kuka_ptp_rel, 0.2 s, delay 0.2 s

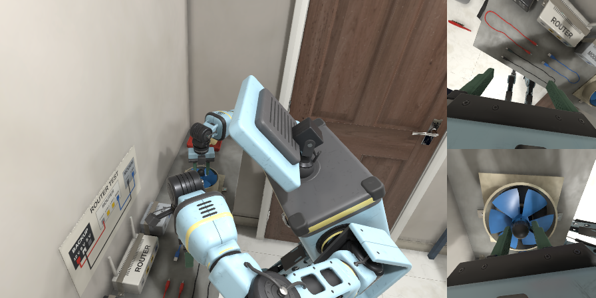R joints 21 85 10 128 -92 94 -48, 356 -420 90, -1 1 -100, -100 8 1, 42. L joints 144 26 -92 99 -67 95 -106, 468 86 264, 0 0 -100, 0 -100 0, 110. Torso joints 373. Base. Camera 504 604 946, -19 -80 -57, -98 20 5

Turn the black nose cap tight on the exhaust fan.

R: PTP_REL {A1 -0.40, A2 -1.19, A3 1.07, A4 -0.01, A5 -0.45, A6 0.94, A7 -25.34}
